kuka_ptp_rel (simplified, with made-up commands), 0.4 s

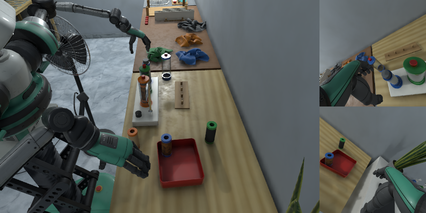R joints 73 80 -56 134 -112 80 -127, 422 -251 304, 0 0 -100, 100 0 0, 96, tips 15 -12 123, 21 106 124, 4 106 125, -13 107 122, -28 104 102. L joints 50 110 -58 108 85 -43 26, 405 542 231, -2 0 -100, -96 -29 2, 74, tips 15 -3 124, 21 -91 125, 4 -92 125, -12 -92 122, -27 -90 109. Torso joints 313. Base. Camera 539 -586 806, -3 75 -66, 100 0 -4

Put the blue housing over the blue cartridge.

R: PTP_REL {A1 -0.01, A2 -0.22, A3 -0.06, A4 -0.22, A5 -0.09, A6 0.06, A7 -0.06}
L: PTP_REL {A1 0.57, A2 -23.15, A3 11.80, A4 -20.14, A5 -16.06, A6 -16.35, A7 6.17}
L: GRIP(76.1)
L: SET_little({little_x -0.3, little_y -1.3, little_z 0.5})
